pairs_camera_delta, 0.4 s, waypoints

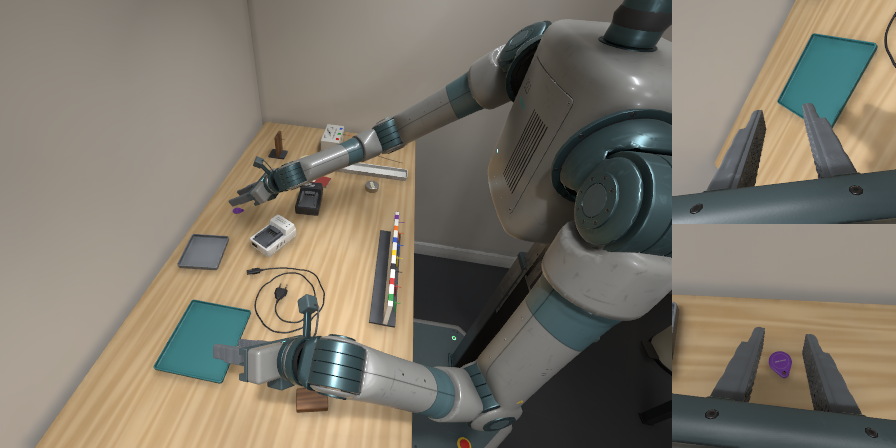R -336 -90 1115, -80 20 57, 32 -66 68, 43. L -196 236 617, -77 15 63, 64 10 76, 42. Base. Camera 802, 4 -71 -70

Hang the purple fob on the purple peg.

R: position x=-14 y=+32 z=+41 rotation rx=+0.2 ry=-0.3 rz=+0.3 | L: position x=+0 y=+0 z=+0 | base forward=+0 left=+0 turn_left=+0.0
